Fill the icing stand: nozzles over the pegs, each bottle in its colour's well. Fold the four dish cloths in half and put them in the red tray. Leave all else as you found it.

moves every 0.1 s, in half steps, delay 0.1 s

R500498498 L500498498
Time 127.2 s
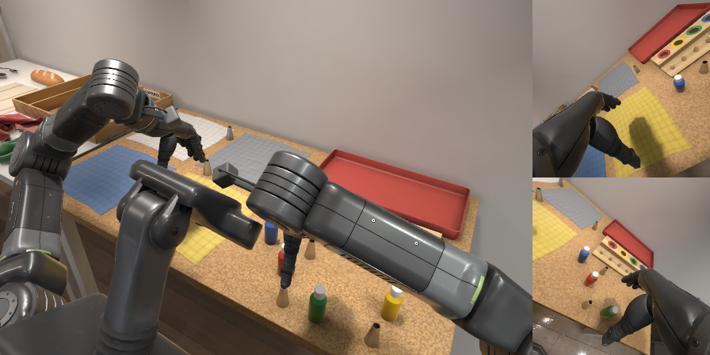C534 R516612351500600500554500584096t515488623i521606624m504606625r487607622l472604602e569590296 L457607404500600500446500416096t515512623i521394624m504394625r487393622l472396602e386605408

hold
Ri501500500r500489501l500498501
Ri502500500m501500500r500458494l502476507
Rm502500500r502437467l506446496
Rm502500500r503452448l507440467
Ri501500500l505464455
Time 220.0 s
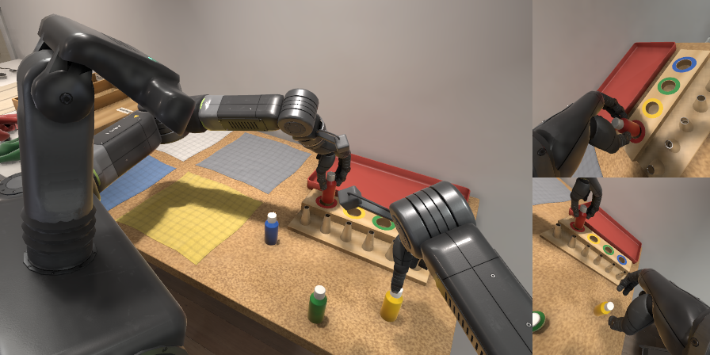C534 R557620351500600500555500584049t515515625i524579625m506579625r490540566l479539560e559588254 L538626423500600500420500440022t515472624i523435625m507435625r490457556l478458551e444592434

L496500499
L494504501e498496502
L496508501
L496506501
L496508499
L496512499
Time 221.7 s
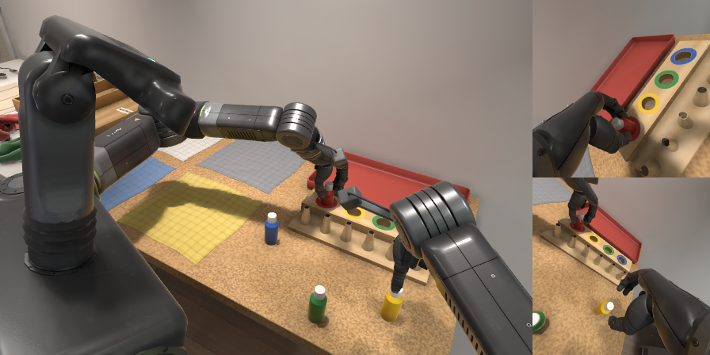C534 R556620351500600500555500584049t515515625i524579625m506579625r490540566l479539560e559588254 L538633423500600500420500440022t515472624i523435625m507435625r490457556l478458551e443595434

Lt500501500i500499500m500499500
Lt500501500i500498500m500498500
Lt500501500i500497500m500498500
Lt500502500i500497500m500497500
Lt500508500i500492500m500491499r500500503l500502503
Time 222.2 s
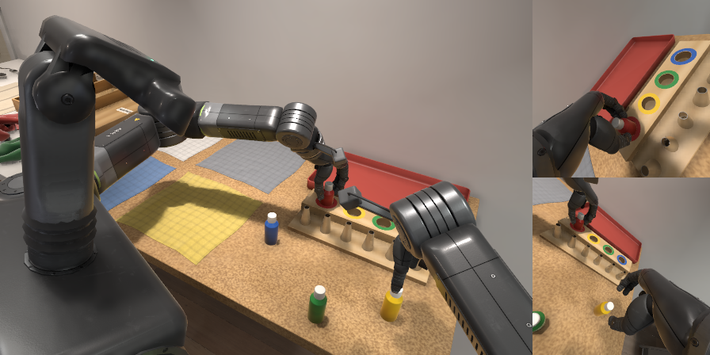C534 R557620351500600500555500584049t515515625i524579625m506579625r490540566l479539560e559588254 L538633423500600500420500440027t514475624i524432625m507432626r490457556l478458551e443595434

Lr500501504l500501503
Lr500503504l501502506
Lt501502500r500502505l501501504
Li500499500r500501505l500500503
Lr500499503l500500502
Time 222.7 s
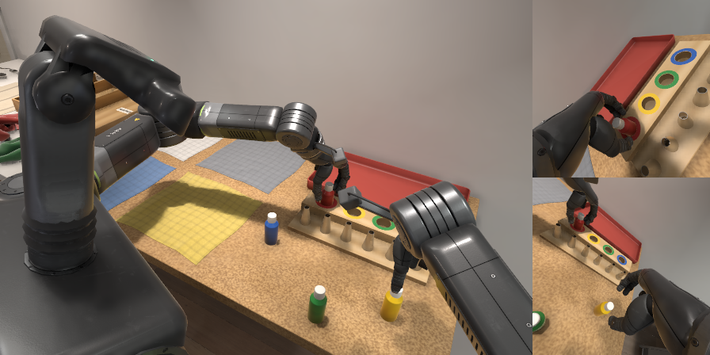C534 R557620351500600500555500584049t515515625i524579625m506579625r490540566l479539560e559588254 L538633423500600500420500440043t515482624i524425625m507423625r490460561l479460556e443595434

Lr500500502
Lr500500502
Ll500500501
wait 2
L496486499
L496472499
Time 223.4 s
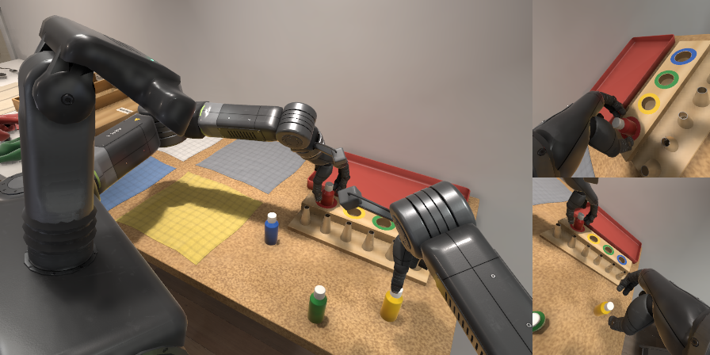C534 R557620351500600500555500584049t515515625i524579625m506579625r490540566l479539560e559588254 L538633423500600500420500440044t515483624i524424625m507423625r490460566l478460559e443595434

L498458500
L498450502
L490440500
L477436502
L448446506e464472512
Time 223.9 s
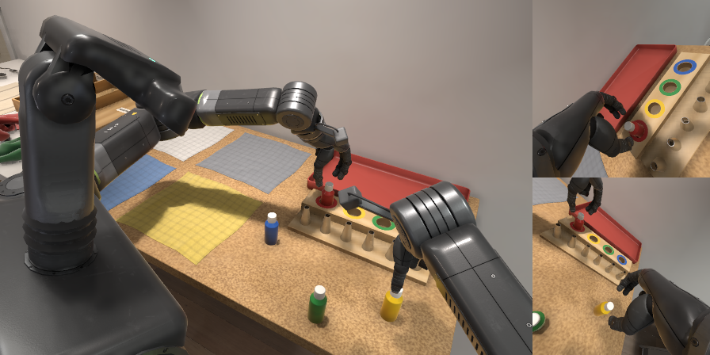C534 R557620351500600500555500584049t515515625i524579625m506579625r490540566l479539560e559588254 L537623423500600500420500440044t515483624i524424625m507423625r490460566l478460559e443591434

L423464510
L403480512500498500500
L394492513500496502500t500503500i500497500m500497500
L391498512500496502500t500506500i500494500m500494500
L391500512500496502500
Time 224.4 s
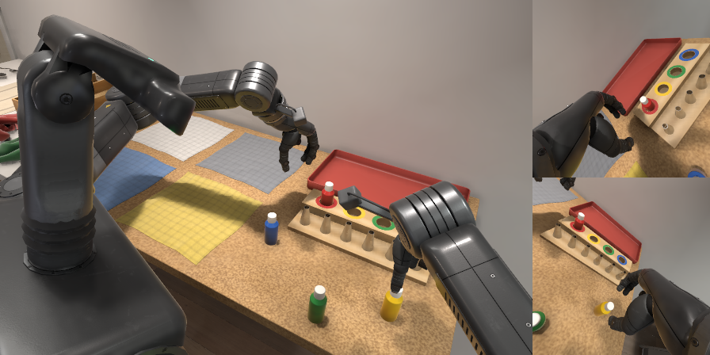C534 R556620351500600500555500584049t515515625i524579625m506579625r490540566l479539560e559588254 L515615426500600501421501438047t515484624i524422625m507421625r490460566l478460559e427587439

L391498512500494502500e401504510
L391498512500492502500e400504504
L391498510498492502500e397506497
L391498510498492500500
R500504500 L391498512500492500500
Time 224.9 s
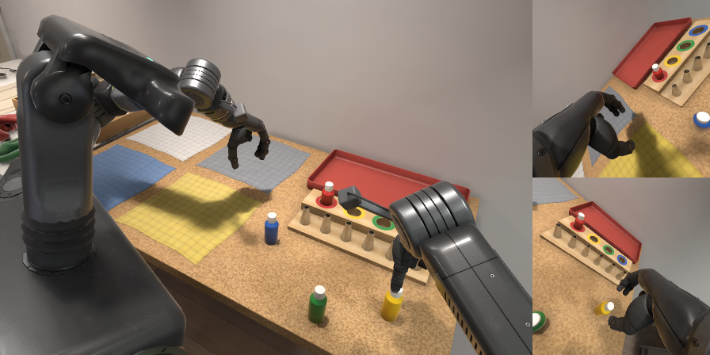C534 R556620351500600500555500584049t515515625i524579625m506579625r490540566l479539560e559589254 L487615429500600500425500434055t515488624i524418625m507417625r490460566l478460559e401589441

R500512500 L392498513500490502500
R500520500 L392498513500490502500
R502524500 L393498511500492502500
R502530500 L397498509500492502500
R500532498 L405496511500492502500
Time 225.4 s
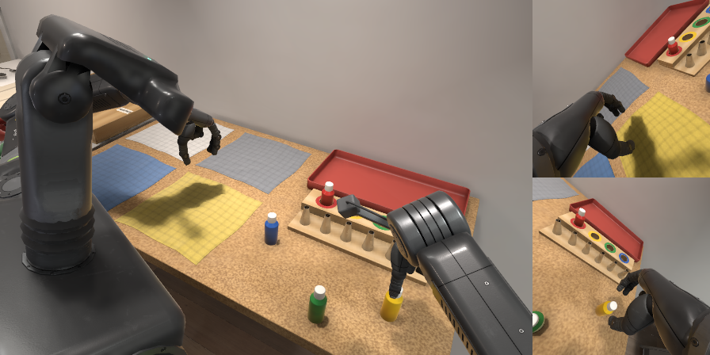C534 R557625351500600500555500584049t515515625i524579625m506579625r490540566l479539560e559590254 L459615433500600501431500428055t515488624i524418625m507417625r490460566l478460559e372593434

R500534498 L413496510500492500500
R500534498 L424498508500494500500
R500530498500498500500 L436498506500494502500
R500526498 L447498503
R498520500 L457498503500496502500
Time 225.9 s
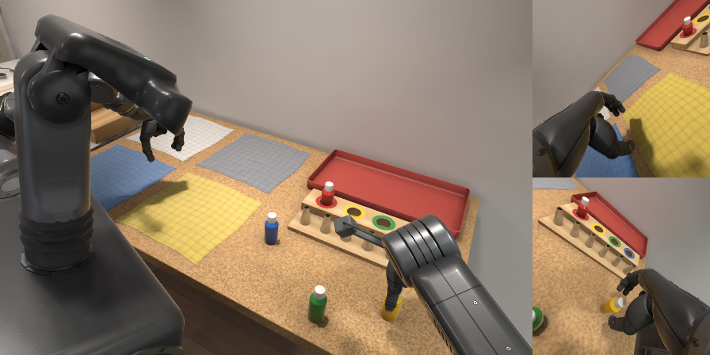C534 R557633351500600500554500584049t515515625i524579625m506579625r490540566l479539560e559594253 L439615435500600500435500424055t515488624i524418625m507417625r490460566l478460559e352597420

R498514498 L467498503
R498506498 L482498499
hold
L500498498500500500500
L500498500
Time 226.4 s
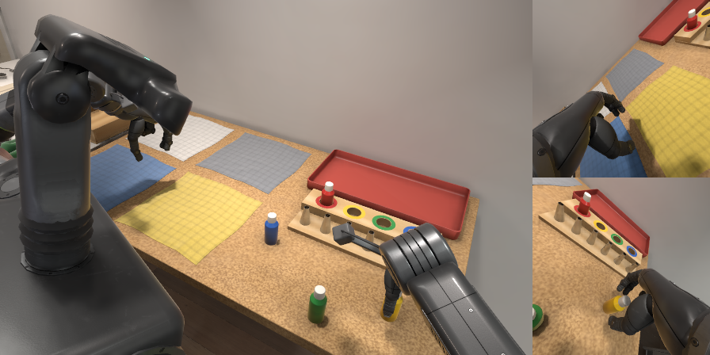C534 R557636351500600500554500584049t515515625i524579625m506579625r490540566l479539560e559596253 L434615436499600500436500423055t515488624i524418625m507417625r490460566l478460559e346599414

hold
Rt500506500i500495500m500495500
hold
Rt500506500i500495500m500495500
R500498500t500505500i500496500m500495500
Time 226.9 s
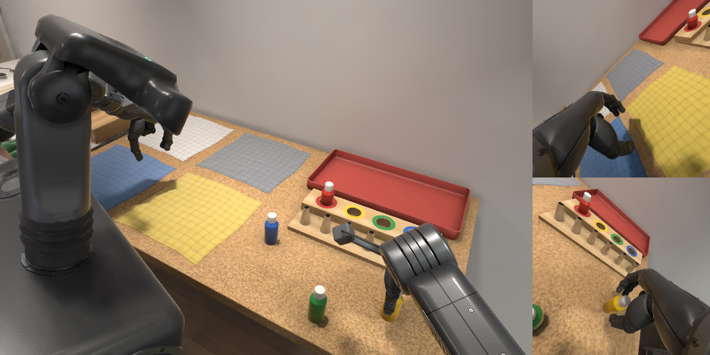C534 R557636351500600500554500584040t515520625i524575625m506575625r490540566l479539560e559596253 L434615436499600500436500423055t515488624i524418625m507417625r490460566l478460559e346599414

Rt500504500i500496500m500495500
Rt500504500i500496500m500495500
Rt500505500i500496500m500495500
Rt500505500i500496500m500495500
Rt500505500i500496500m500495500
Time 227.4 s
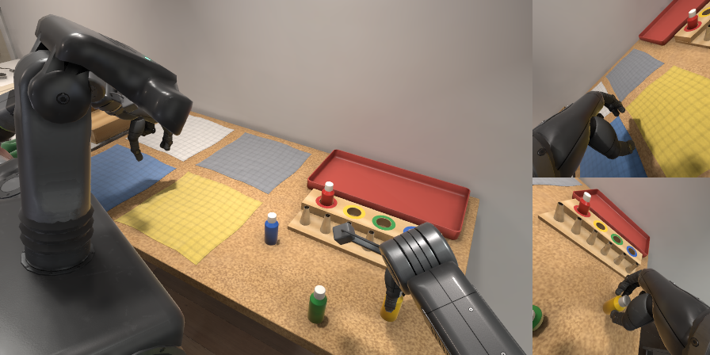C534 R557636351500600500554500584027t515526625i524568625m506567625r490540566l479539560e559596253 L434615436499600500436500423055t515488624i524418625m507417625r490460566l478460559e346599414

Rt500500499i500496500m500500499
Ri500495500m500501499
Rt500505499i499500500m500497499
Rt501513498i499498499m500494499r500500498l500500498
Rt501514498i499497499r500500497l501500497
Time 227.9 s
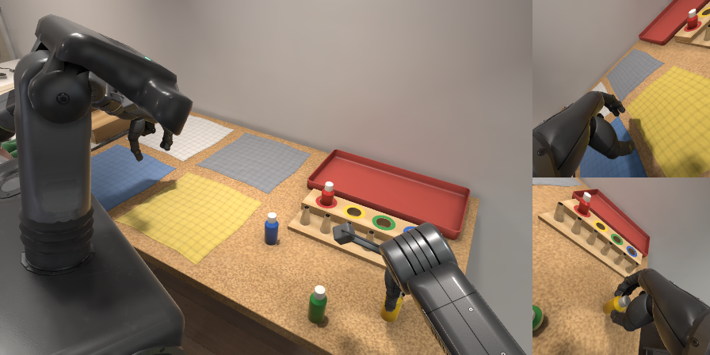C534 R557636351500600500554500584024t515526624i524565626m506566625r490540566l479539560e559596253 L434615436499600500436500423055t515488624i524418625m507417625r490460566l478460559e346599414

Rt501513497i499495499m500493498r500500497
Rt500513496i499494498m500492497r500500497l501500497
Rr500500497
Rr500500497l500500497
Rt501514496r500500497
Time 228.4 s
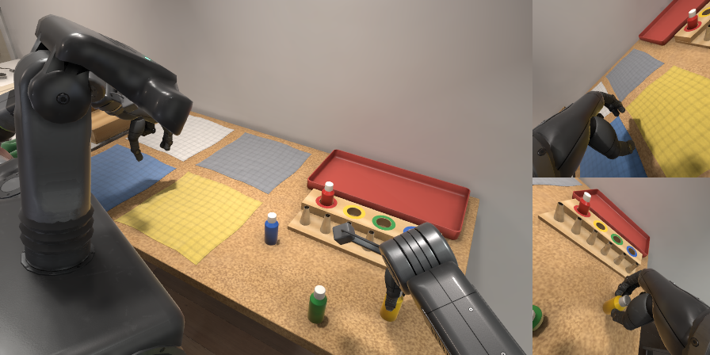C534 R557636351500600500554500584022t515528624i523565625m506566625r490540561l479539556e559596253 L434615436499600500436500423055t515488624i524418625m507417625r490460566l478460559e346599414

R498496498t501515496l500500498
R498488498m500492497r500501497l500501498
R500478498i499494498
R500468498m499491497
R500460498t501516496i499493499r499501499l500501499
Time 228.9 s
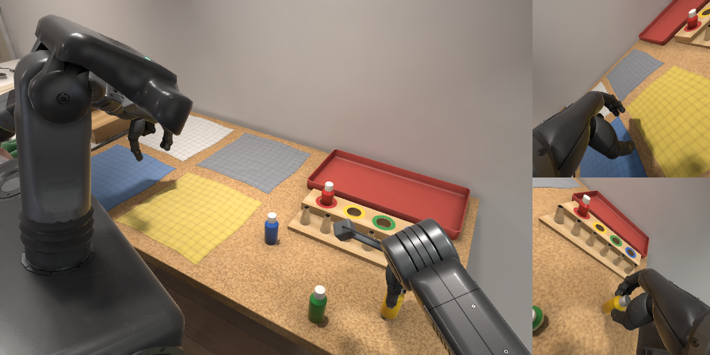C534 R557634351500600500554500584022t515528624i523565625m507566625r491541557l479540552e559595253 L434615436499600500436500423055t515488624i524418625m507417625r490460566l478460559e346599414

R498450500e499472508
R499444506i499493498r500501499l500501499 Le502504502
R498440522t501517495r500502499l500501499
R497446540500498500500m500490496
R496460562
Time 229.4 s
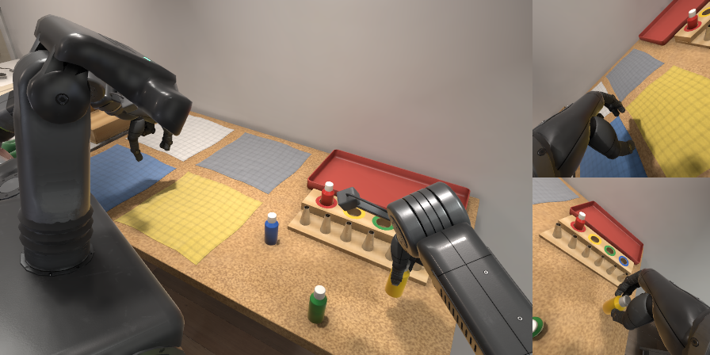C534 R557621354500600500554500584022t515528624i523565625m506566625r490543556l478542551e559589256 L434615436499600500436500423055t515488624i524418625m507417625r490460566l478460559e347599414

R493478578500498500500t501518495
R492492584500496500500
R494498584
R494498584500496498500e496490583
R494498586e491486582
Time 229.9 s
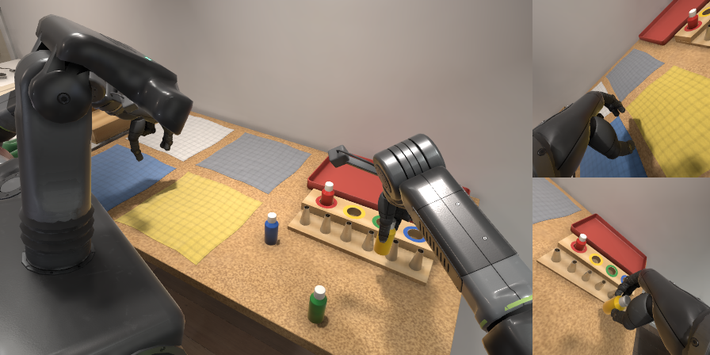C534 R555617375500600500551501586022t515528625i523565625m506565625r490543556l478542551e561586276 L434615436499600500436500423055t515488624i524418625m507417625r490460566l478460559e347599414

R494496586502496498500
R492498584502496500500
R494500582
R494498584502498498500
R495498578502496498500
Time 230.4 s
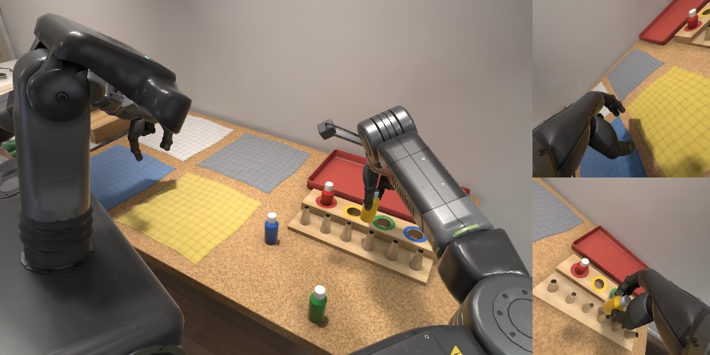C534 R554617398500600499549501587022t515528625i523565625m506565625r490543556l478542551e557584298 L434615436499600500436500423055t515488624i524418625m507417625r490460566l478460559e346599414

R495502568
R497512554
R497524540
R498532524e490510521
R499532508
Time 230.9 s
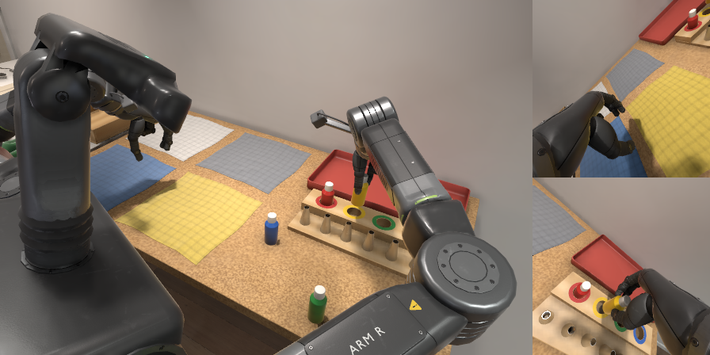C534 R553621414500600500547500588022t515528625i523565625m506565625r490543556l478542551e551585314 L434615436499600500436500423055t515488624i524418625m507417625r490460566l478460559e346599414

R500524500502498500500t500517495
R500518498
R500508498
hold
hold
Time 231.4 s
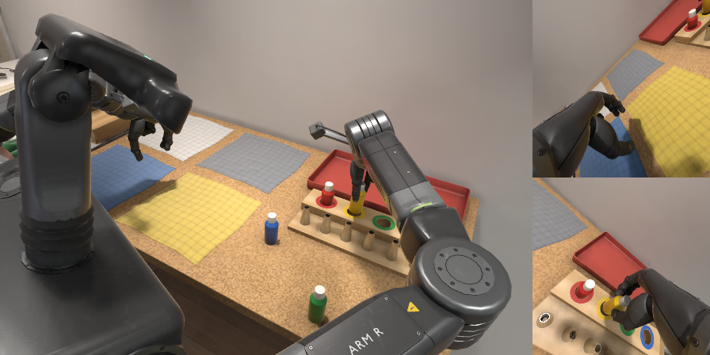C534 R553626415500600500546500589022t515528624i523565625m506565625r490543556l478542551e551588314 L434615436499600500436500423055t515488624i524418625m507417625r490460566l478460559e346599414

R499500496
R499504496
R499506496
R498508498
R498510498
R498512498
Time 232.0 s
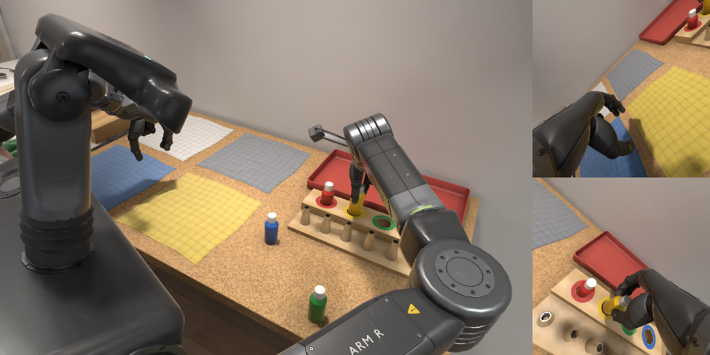C534 R553628414500600500546500589022t515528624i523565625m506565625r490543556l478542551e552589314 L434615436499600500436500423055t515488624i524418625m507417625r490460566l478460559e346599414

R501512496
R501510496
R500510498
R498508498
R498508498
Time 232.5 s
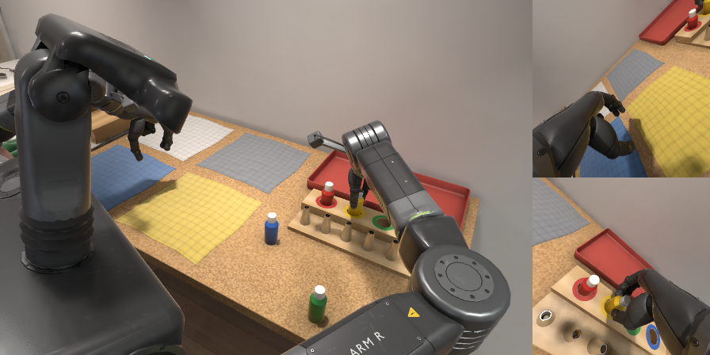C534 R553632414500600500546500589022t515528624i523565625m506565625r490543556l478542551e552591314 L434615436499600500436500423055t515488624i524418625m507417625r490460566l478460559e346599414

R500506498
hold
hold
Rt500517495m500489495
hold
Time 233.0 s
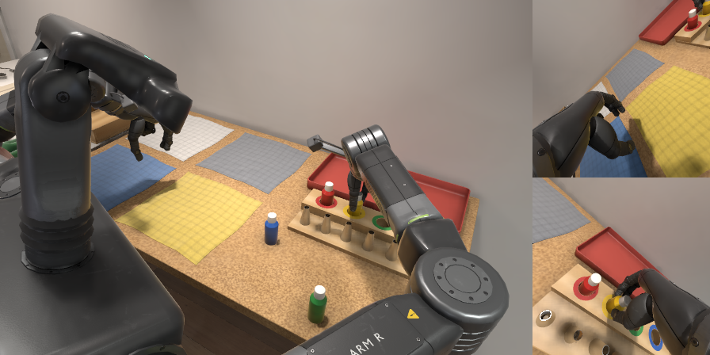C534 R553633414500600500546500589022t515528624i523565625m506565625r490543556l478542551e552592314 L434615436499600500436500423055t515488624i524418625m507417625r490460566l478460559e346599414

hold
Rt500509498i500497499m500495498
Rt500501500i500501500m500500501
Rt500499500m500501500
Rt500499500i500501500m500501500
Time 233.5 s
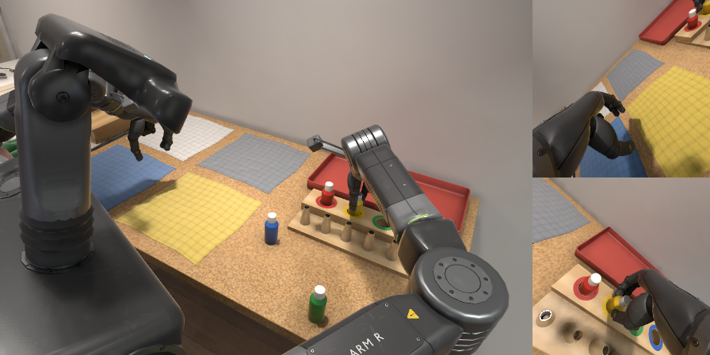C534 R553633415500600500546500589023t515527625i524566625m506566625r490543556l478542551e552592314 L434615436499600500436500423055t515488624i524418625m507417625r490460566l478460559e346599414

Rt500498500i500502500m500502500
Rt500498500i500503500m500503500
Rt500492499i500509500m500508499r500498504l500499503
Rt500491500i500509501m500509500r500499503
Rt500493500i500507500r500498506l501498506
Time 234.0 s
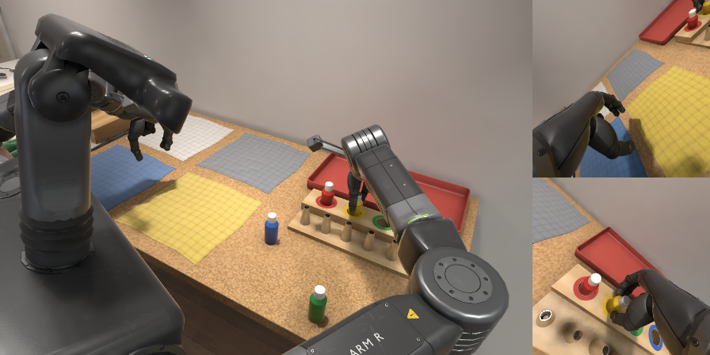C534 R553633415500600500546500589033t515523625i524571625m506571625r490542557l478541551e552592314 L434615436499600500436500423055t515488624i524418625m507417625r490460566l478460559e346599414

Ri500503500r500499505
Rr500500504l500500503
Rr500500502l500500502
Rr500500502l500500502
hold
Rr500500502
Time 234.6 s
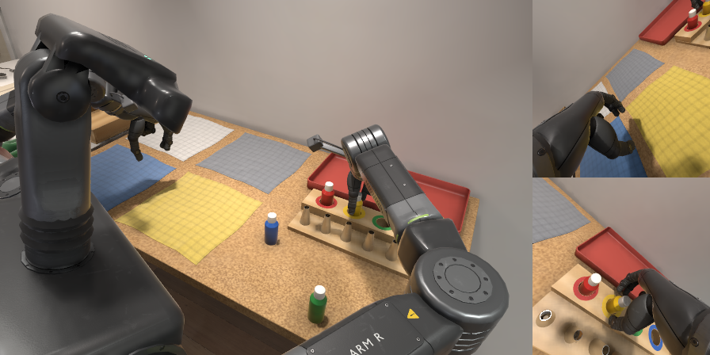C534 R553633414500600500546500589046t515516625i524578625m506577625r490541565l478539559e552592314 L434615436499600500436500423055t515488624i524418625m507417625r490460566l478460559e346599414

Rr500499501
hold
R499496496
R499488496
R501476496
R500464498
R498458498
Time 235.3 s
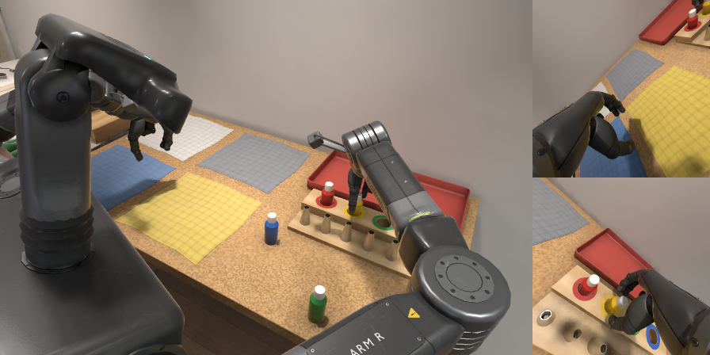C534 R553630414500600500546500589046t515516625i524578625m506577625r490540566l478539559e552591314 L434615436499600500436500423055t515488624i524418625m507417625r490460566l478460559e346599414

R498450498
R497444493500498500500e494466501
R491444478500496500500e502470488
R484450461500494500500e511476471
R476470439500490500500e522490453
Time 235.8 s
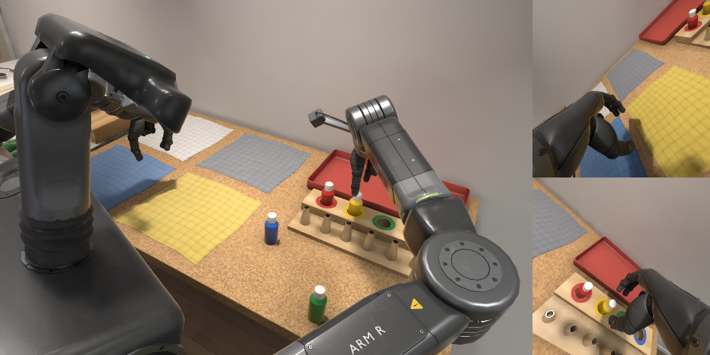C534 R551618412500600500545500589047t515516625i524578625m506577625r490540566l478539559e551584313 L434615436499600500436500423055t515488624i524418625m507417625r490460566l478460559e346599414

R468484426500488500500e526496439
R463496415500488500500e525498433
R462498411498486500500
R460500408498486500500
R460504408498484502500
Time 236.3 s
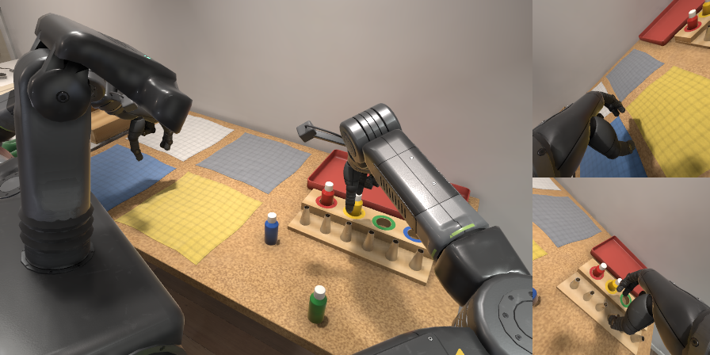C534 R543615392501600500535499594047t515516625i524578625m506577625r490540566l478539559e558583297 L434615436499600500436500423055t515488624i524418625m507417625r490460566l478460559e346599414

R460502410500484502500
R460500408500486502500
R460500408500488502500e506502426
R460502408498488502500e502500427
R462500411498490502500e500504429
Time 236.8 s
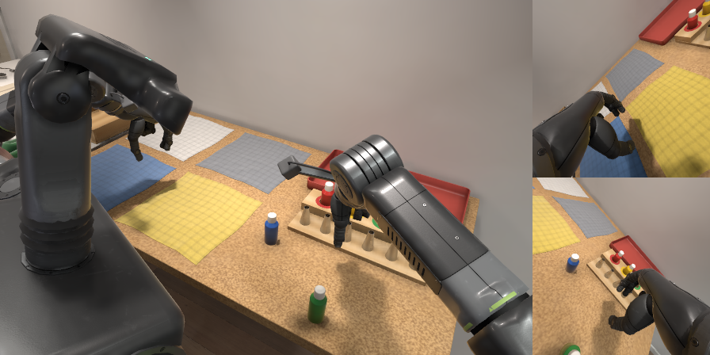C534 R533616369501600501523499597047t515516625i524578625m506577625r490540566l478539559e561585278 L434615436499600500436500423055t515488624i524418625m507417625r490460566l478460559e346599414

R463502415498492500500e497504433
R466516423e496508439
R472528437
R483544459500500502500
R491556478
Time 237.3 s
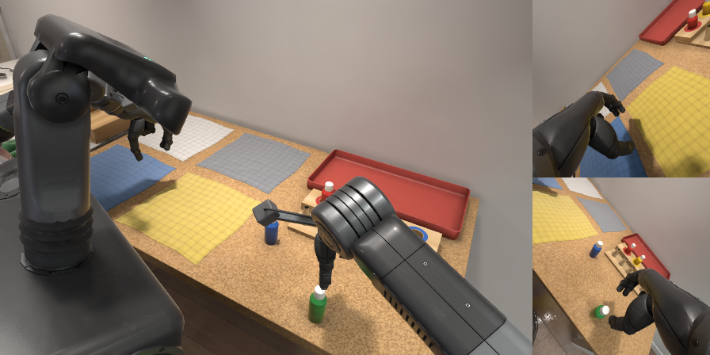C534 R524620350501600500519500598047t515516625i524578625m506577625r490540566l478539559e560587261 L434615436499600500436500423055t515488624i524418625m507417625r490460566l478460559e347599414

R497554493
R500548498
R500540498
R500532498
R500524498
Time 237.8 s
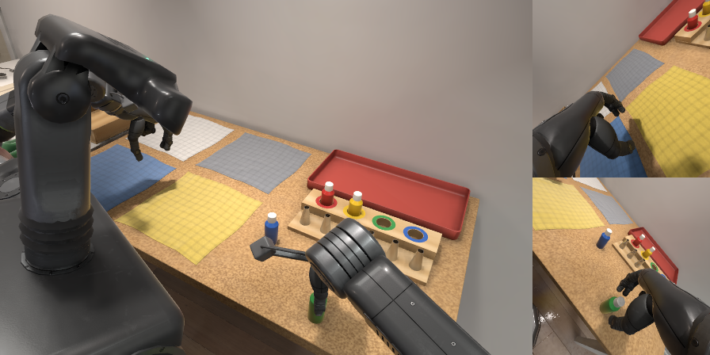C534 R524633349500600500519500598047t515516625i524578625m506577625r490540566l478539559e560594258 L434615436499600500436500423055t515488624i524418625m507417625r490460566l478460559e347599414

R500516498
R498510498
hold
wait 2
Rt500506500i500495500m500495500
hold
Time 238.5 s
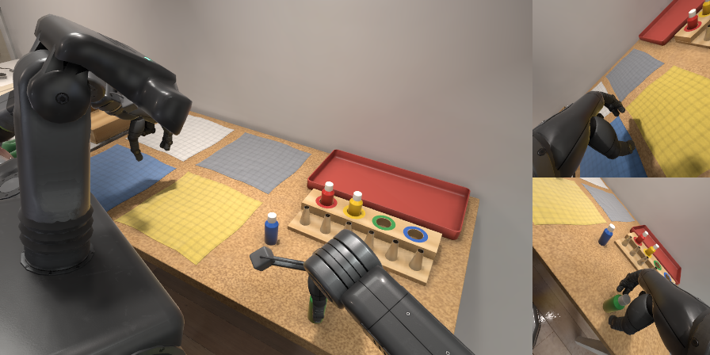C534 R524636349500600500519500598047t515516625i524578625m506577625r490540566l478539559e560596257 L434615436499600500436500423055t515488624i524418625m507417625r490460566l478460559e347599414

Rt500505500i500495500m500495500
Rt500505500i500495500m500495500
Rt500505500i500495500m500495500
Rt500505500i500495500m500495500
Rt500505500i500495500m500495500
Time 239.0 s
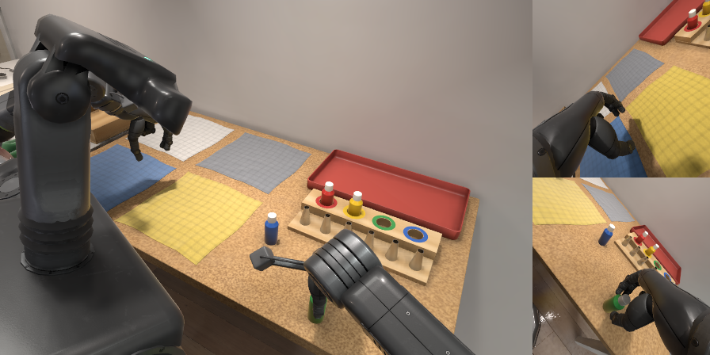C534 R524636349500600500519500598030t515524625i524569625m506569625r490540566l478539559e560596258 L434615436499600500436500423055t515488624i524418625m507417625r490460566l478460559e347599414

Rt500505500i500495500m500495500
Rt500502500i500499500m500499500
R500498498t500508498i499497499m500497499r500500499
Rt501515495i499494498m500494497r500500497l501500498
Rt502519494i499491497m500492496
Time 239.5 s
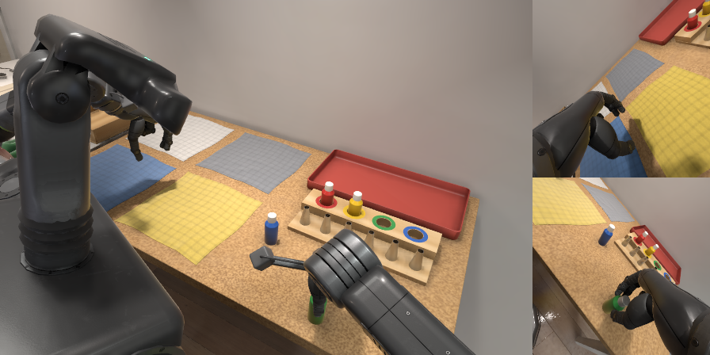C534 R524636349500600500519500598024t515527625i524566626m506566626r490540566l478539559e560596258 L434615436499600500436500423055t515488624i524418625m507417625r490460566l478460559e347599414

Rt502517495r500500497l501500497
Rt502517495i498490498m500491497r500500497
Rr500500497l501500498
Rr500500497l500500498
hold
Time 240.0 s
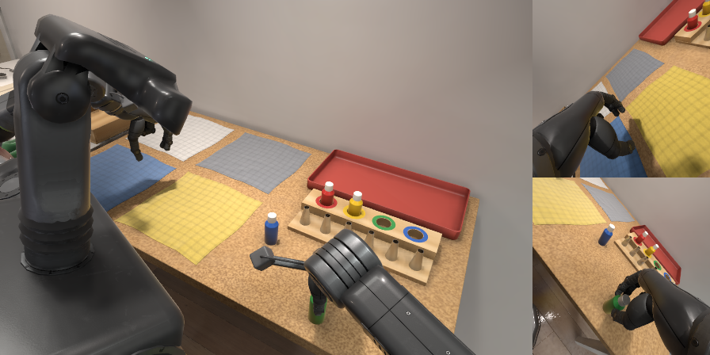C534 R524636349500600500519500598022t515528624i524566626m506565625r490540561l479540556e560596257 L434615436499600500436500423055t515488624i524418625m507417625r490460566l478460559e347599414

R500496498i499490497r500501497l500500498
R500488498
R500480498l500501498
R498470500
R500460500r499501499e500474502
